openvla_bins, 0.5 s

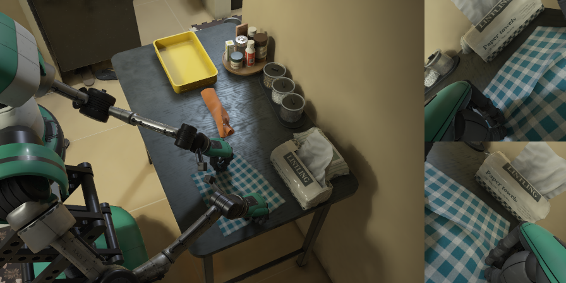R 118 225 1229, 4 61 79, 83 -46 31, 3, tips 14 34 125, 22 50 125, 4 54 125, -13 52 122, -28 54 109. L 32 87 1339, 3 60 80, -95 27 -16, 3, tips 15 -33 125, 21 -50 126, 4 -53 125, -13 -51 122, -28 -54 109. Base. Camera 1127, -2 -61 -79

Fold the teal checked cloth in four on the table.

128 110 109 128 126 127 0 129 135 126 128 125 127 128 125 127 128 126 128 128 127 128 128 110 108 128 129 130 0 129 119 125 128 132 126 128 130 127 128 129 128 128 129 128 128 128 128
